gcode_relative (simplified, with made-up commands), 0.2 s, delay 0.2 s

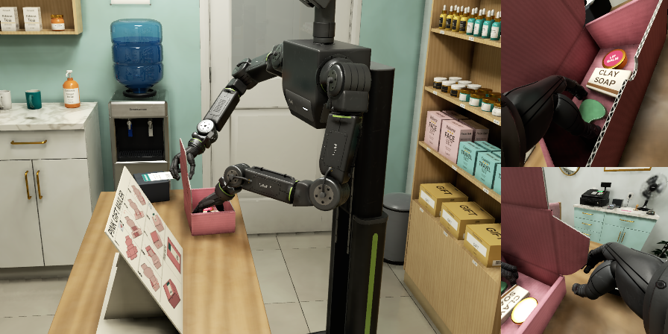R 431 -264 102, 10 61 -78, 99 -5 9, 28, tips 13 19 104, 20 59 105, 5 59 105, -8 33 56, -18 33 50. L 392 -53 16, 1 0 -100, -81 59 0, 60, tips 12 -3 104, 20 -75 106, 6 -75 105, -8 -34 55, -18 -33 50. Base. Camera 802 1561 768, -30 -90 -32, -95 31 1

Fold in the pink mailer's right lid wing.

T1 G91 G1 X-0.3 Y0.0 Z0.2
T2 G91 G1 X-0.4 Y0.0 Z0.2
